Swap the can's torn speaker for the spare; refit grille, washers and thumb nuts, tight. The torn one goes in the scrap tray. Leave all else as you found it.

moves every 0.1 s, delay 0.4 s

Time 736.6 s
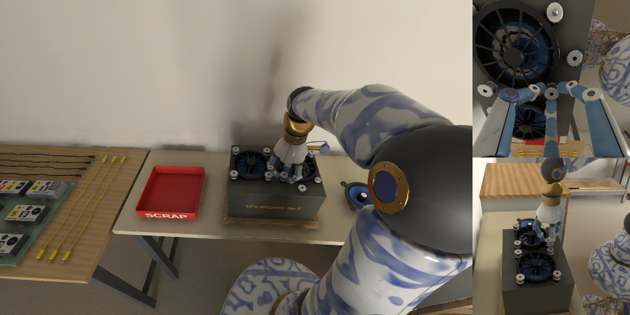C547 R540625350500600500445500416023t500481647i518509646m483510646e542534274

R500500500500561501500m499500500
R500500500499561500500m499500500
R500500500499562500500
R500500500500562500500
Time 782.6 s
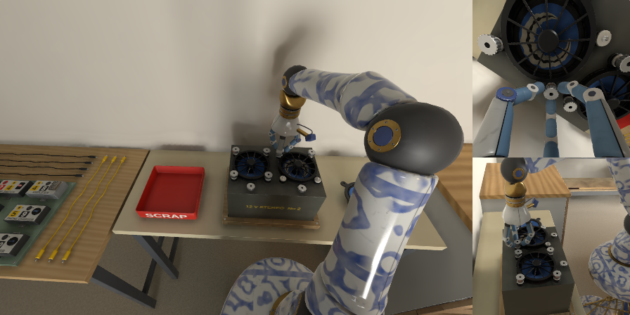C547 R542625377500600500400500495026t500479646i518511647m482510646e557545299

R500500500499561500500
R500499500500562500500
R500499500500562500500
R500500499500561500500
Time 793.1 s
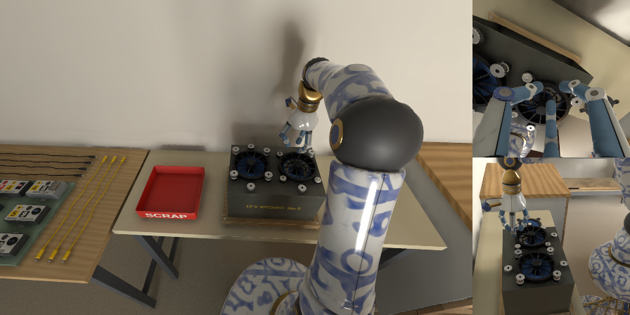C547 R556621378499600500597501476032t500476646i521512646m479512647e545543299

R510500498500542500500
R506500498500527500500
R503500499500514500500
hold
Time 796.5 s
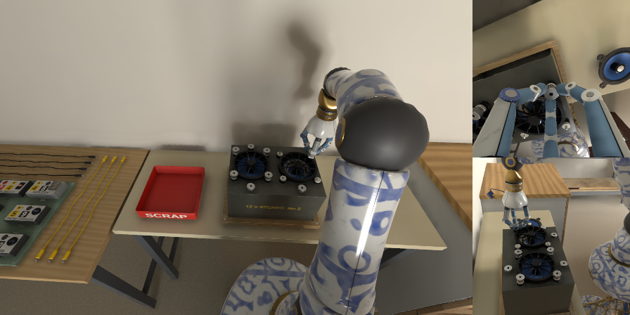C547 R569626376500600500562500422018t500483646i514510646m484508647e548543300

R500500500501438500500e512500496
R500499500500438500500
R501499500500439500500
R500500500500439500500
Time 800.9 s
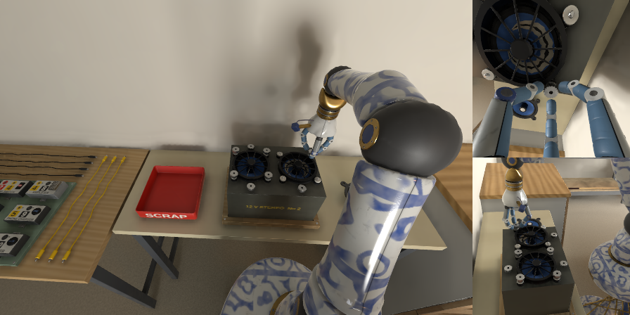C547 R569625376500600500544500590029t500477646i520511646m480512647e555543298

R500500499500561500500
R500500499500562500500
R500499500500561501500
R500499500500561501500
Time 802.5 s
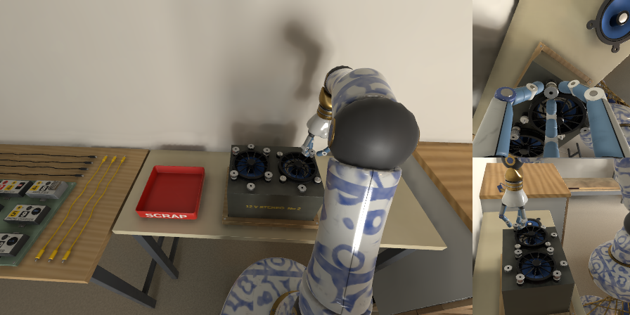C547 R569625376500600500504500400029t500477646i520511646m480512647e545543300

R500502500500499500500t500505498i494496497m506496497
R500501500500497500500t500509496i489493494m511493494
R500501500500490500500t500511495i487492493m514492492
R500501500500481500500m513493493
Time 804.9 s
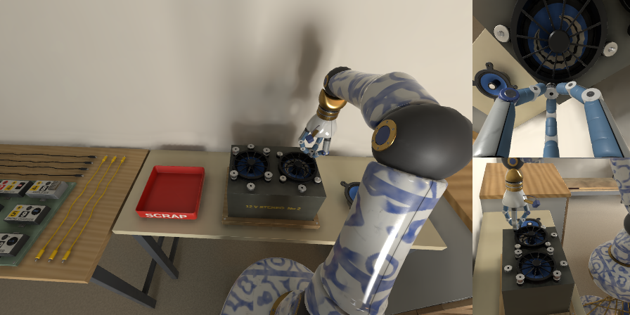C547 R569626376500600500456500590019t500483646i515509646m485509646e559544297

R500502500500439500500
R500501500500440500500
R500501501500446500500
R500502500500457500500e512504500
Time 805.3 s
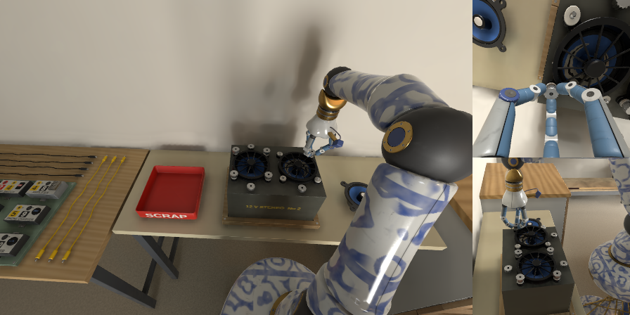C547 R569626376500600500405500532019t500482646i515509646m485509646e563545297

R500502500500475500500
hold
hold
hold
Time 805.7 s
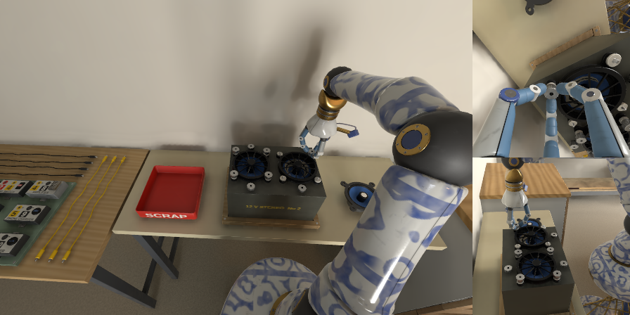C547 R569626376500600500417500444019t500483646i515509646m485509646e567546296

R500501500t500505498i494496497m507497497
R500500500500503500500t500499500i499500500m501500500
R501500500500510500500i501500500m499500500
R500499500500521500500t500498500i501500500m499501500
R500499500500538500500t500498500i502501500m499501500
R500500500500553500500
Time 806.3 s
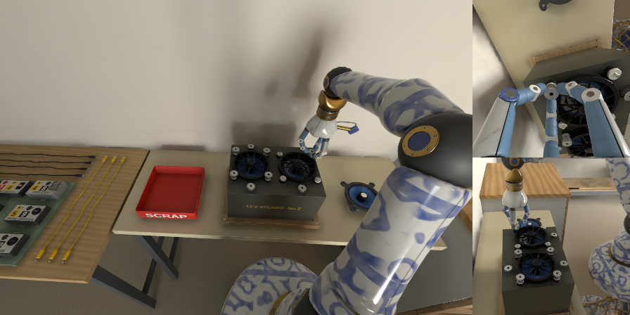C547 R569626376500600500426500432019t500482646i515509646m485509646e569546296

R500500500500560501500
R500499500500562501500t500499500
R500499500500561500500m499500500
R500500500499561500500t500499500i501500500
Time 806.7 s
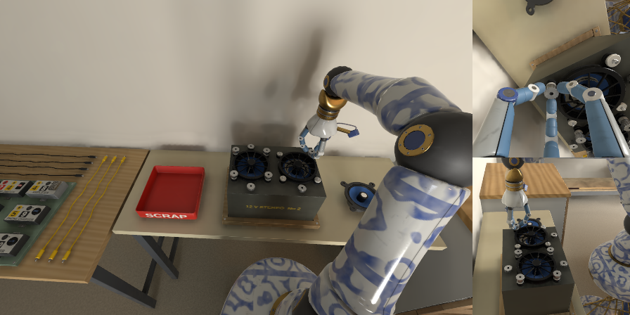C547 R569625376500600500409500458024t500480646i518510646m483510646e567546296

R500500500500562500500t500499500i501501500m498501500
R501500500500562500500
R500499500500561501500
R500500500500561501500t500499500i501500500
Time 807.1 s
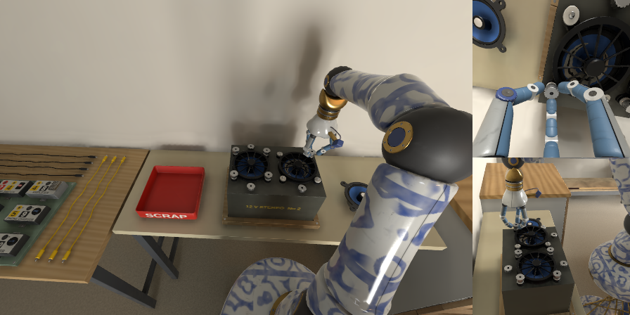C547 R569625376500600500406500534026t500479646i518511646m482511646e562544297

R500500500500561500500
R500500499500561500500
R500499500500561500500
R500499500500561500500e495500501
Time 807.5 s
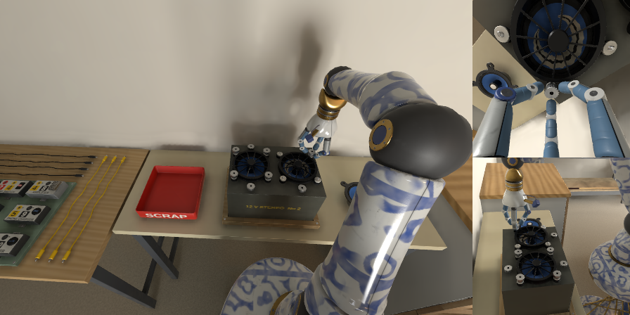C547 R569625376500600500479500598029t500478646i519511646m481511646e558544297

R500500500500562501500
R500500499500562501500
R500499500500561500500
R500499500500561500500
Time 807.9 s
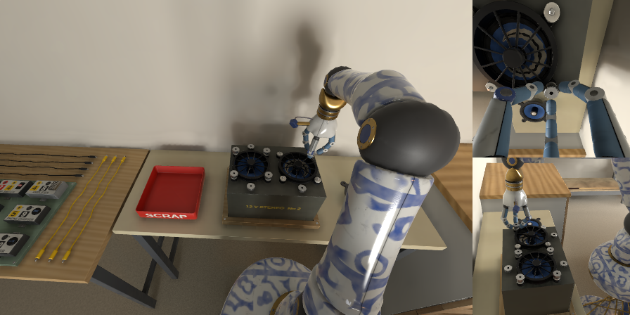C547 R569625376500600500563500578030t500477646i520511646m480512646e554543298

R500500500500562500500
R500500499500562500500
R500500500500561500500
R500500500500560500500
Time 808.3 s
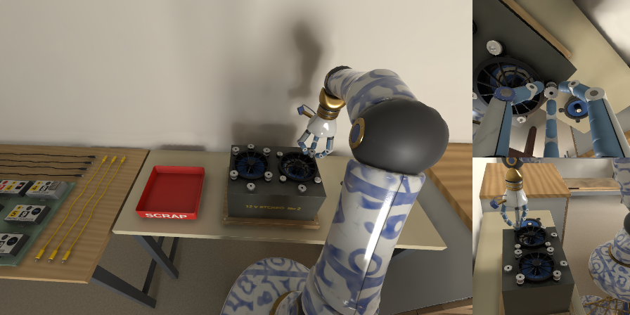C547 R569625376500600500600500500030t500477646i520511646m480512646e551543299

R500500500500553501500
R500500500500543500500
R500500500500525500500
hold
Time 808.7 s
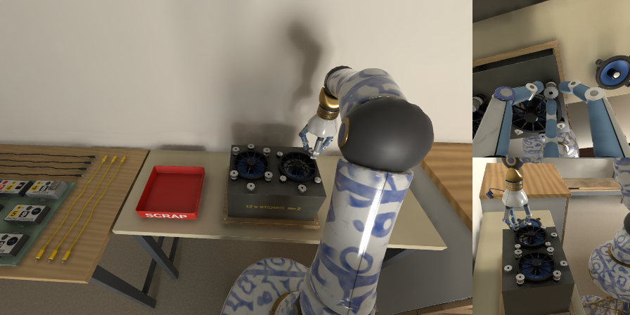C547 R569625376500600500562500421030t500477646i520511646m480512646e548543299

R500499500500501500500
hold
R500500500t500502500i498499500m502499500
Rt500504500i496498500m504498500
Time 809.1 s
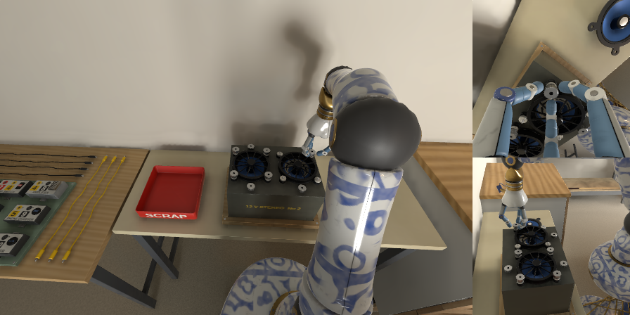C547 R569625376500600500507500400030t500477646i520511646m480512646e545543300

R500502499
R500502500500499500500t500504500i496498500m504498500
R500501500t500499500i496498500m499500500
R500501500500498500500t500501500i499499500m501499500
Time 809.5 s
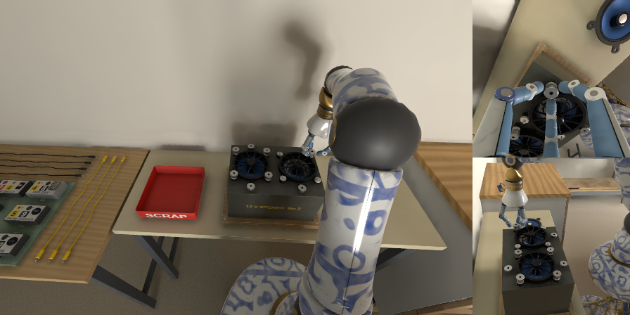C547 R569625376500600500504500400028t500478646i519511646m481511646e545543300

R500501500500497500500t500504498i495496497m507496497
R500500500500491500500t500508497i491495495m511494495
R500500500500481500500t500506497i493496496m508495496
R500500500500463500500t500507498i492495496m509495496
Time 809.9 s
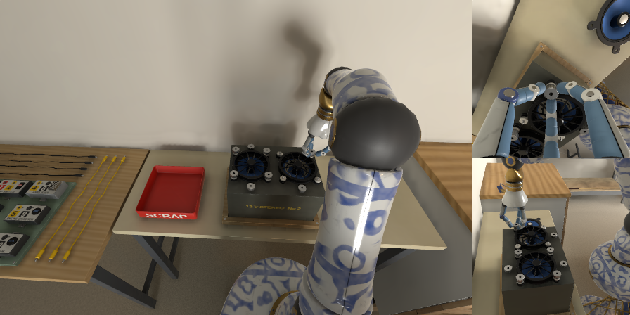C547 R569626376500600500505500400023t500480646i516509647m483510647e545543300

R500500500500448500500
R500500500500441500500t500507497i492493495m510495495
R500500500500439500500t500508496i491492494m511495494
R500500500500438500500t500509496i490491494m513494494e511500497
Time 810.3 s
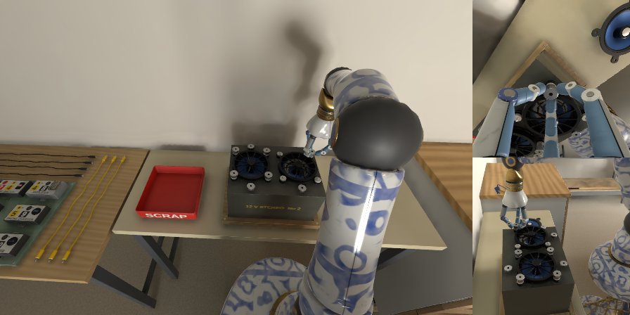C547 R569626376500600500526500403020t500481646i515510646m484509646e546543300

R500500500500438500500i489491494m513494494
R500500500500438500500t500509496
R500500500500439500500
R500500500501439500500
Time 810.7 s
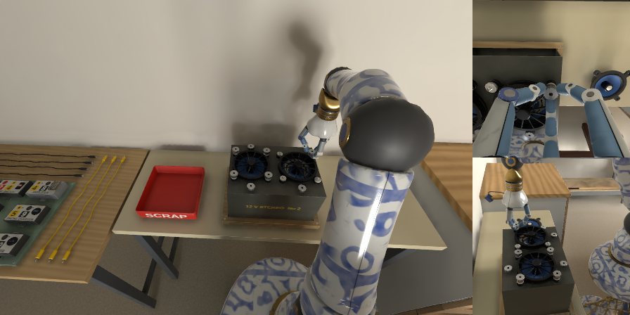C547 R569626376500600500590500457020t500482646i515509646m484508646e549543299

R500500500501438500500
R500500500500438500500
R500500500500439499500
R500500500500438499500
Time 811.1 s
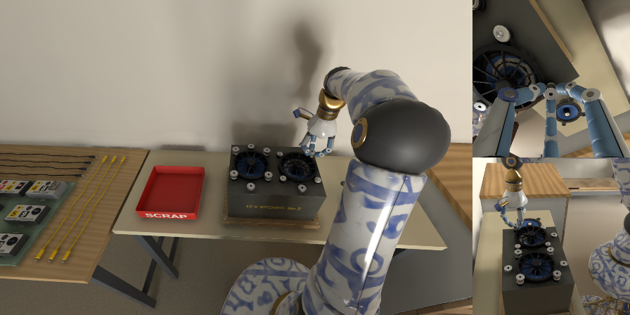C547 R569626376500600500590500543019t500482646i515509646m485508646e553543299

R500500500500438500500
R501501500500438500500
R501501500500439500500e513502498
R501501500500439500500
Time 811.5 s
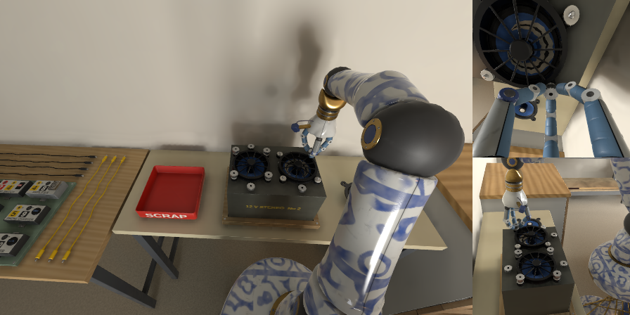C547 R569626376500600500522500597019t500482646i515509646m485508646e556543298

R501501500500439500500
R500500500500438499500
R501501500500438499500
R501501500500439500500
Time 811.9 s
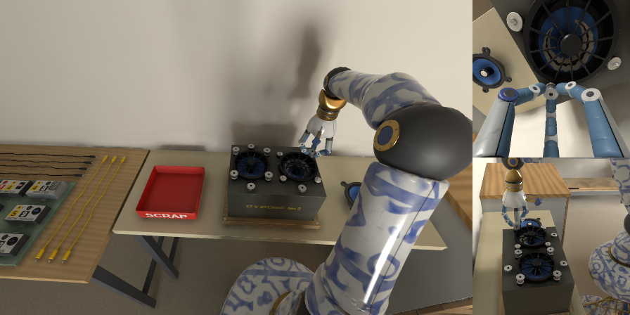C547 R569626376500600500437500578019t500482646i515509646m485508646e560544297

R501501500500440500500i489491493m513495493
R501501500500447500500
R501501500500457500500
R501501500500475500500
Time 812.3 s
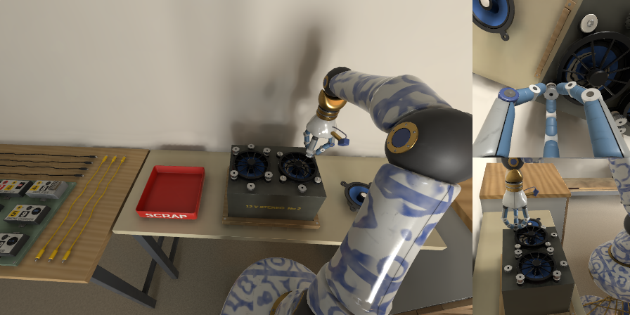C547 R569626376500600500400500500019t500482646i515509646m485509646e564545297

hold
R500501500500499500500
hold
Rt500507498i492493496m510496496
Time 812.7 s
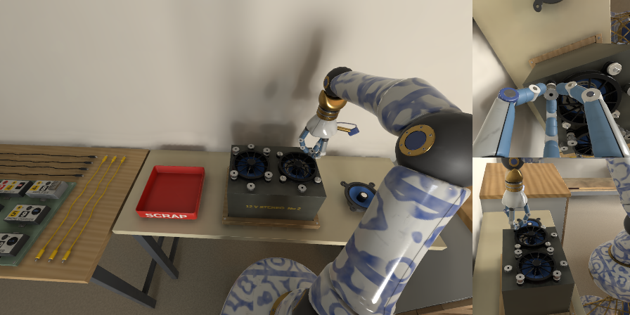C547 R569626376500600500424500435019t500482646i515509645m485509646e568546296

R501500501t500502499i497498499m503498499
R501499501500503500500t500499500i501500500m499500500
R500499500500511500500i501500500m499501500
R500499500500521500500t500498500i501500500m499501500
R500499500500537500500t500498500
R500499500500553500500i500500499m499500499
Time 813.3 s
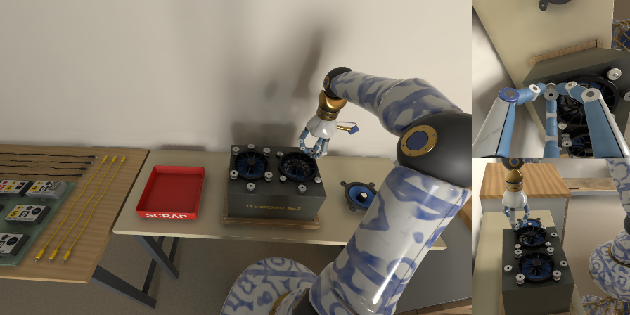C547 R569626376500600500426500432020t500482646i515509646m484509646e569546296

R499499500500560500500
R500499500500561500500e492498501
R500500500500561500500
R500500500500562501500
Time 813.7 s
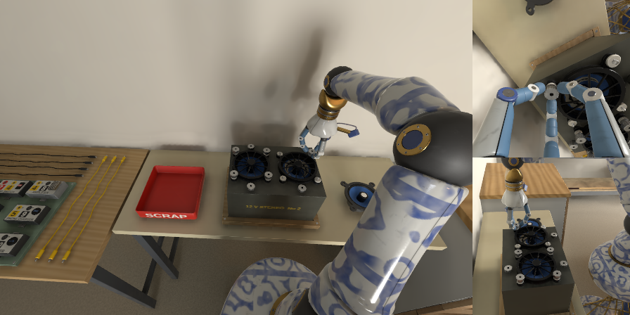C547 R569625376500600500409500458024t500480646i517510646m482511646e567546296

R500500500500562501500i500501500
R500499500500561500500
R500499500500561500500i501501501m499500501
R500500500500562500500
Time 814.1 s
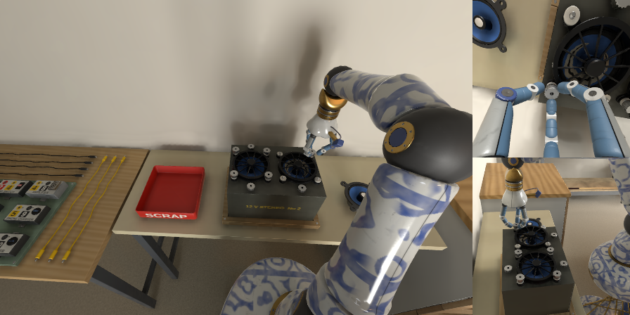C547 R569625376500600500410500544025t500479646i518510646m482511645e562544297

R500500500499562501500t500499501
R500500500500562501500i501500500
R500500500500561500500t500498500m499500500
R500499499500561500500t500499500
